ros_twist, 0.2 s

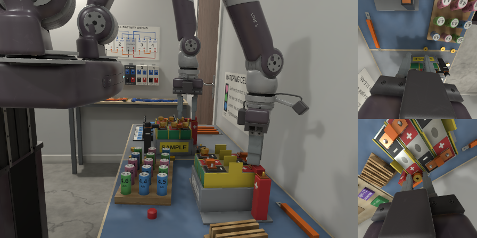R 484 -63 132, 0 0 -100, 43 90 0, 28. L 340 200 178, 0 0 -100, -99 12 0, 34. Base. Camera 263 -639 349, 6 98 -21, 100 -5 3

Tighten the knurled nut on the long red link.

right_twist: {linear: {x: 0.000, y: 0.000, z: 0.000}, angular: {x: 0.00, y: 0.01, z: 1.11}}
right_gripper: {position: 0.000}
left_twist: {linear: {x: 0.000, y: 0.000, z: 0.000}, angular: {x: 0.00, y: 0.00, z: 0.00}}
left_gripper: {position: 0.034}
cmd_vel: {linear: {x: 0.000, y: 0.000}, angular: {z: 0.00}}
